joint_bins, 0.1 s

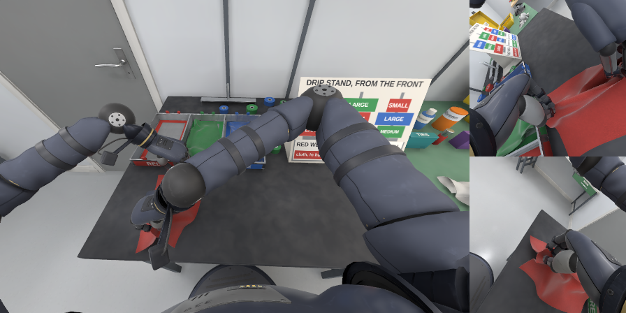R joints 92 4 -97 122 61 -55 49, 280 158 71, 0 0 -100, 19 98 0, 0, tips 16 50 122, 21 65 124, 4 58 127, -13 56 121, -28 59 109. L joints 67 49 -66 107 104 -75 -48, 446 123 71, 0 0 -100, 19 98 0, 0, tips 15 -31 122, 18 -41 122, 5 -43 124, -13 -47 121, -28 -49 110. Torso joints 638. Base. Head -8 50. Camera 126 -10 505, 64 -9 -77, -14 -99 0

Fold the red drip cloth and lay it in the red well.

130 128 131 128 132 127 127 0 128 128 128 128 128 128 128 128 128 128 128 128 128 128 128 130 128 129 128 130 126 129 0 128 128 128 128 128 128 128 128 128 128 128 128 128 128 128 128 128 128 128 128 128
